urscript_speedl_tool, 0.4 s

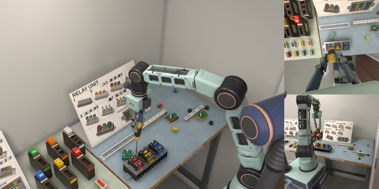R 21 1100 1072, 0 100 -1, 58 1 81, 31. Base. Camera 1382, 2 65 76, 100 -4 0

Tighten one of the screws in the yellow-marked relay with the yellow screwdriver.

speedl(in_tool([-0.022, 0.086, -0.002, -0.01, -0.01, -0.64]), a=5)
rq_move(214)
set_base([0.000, 0.000, 0.000])
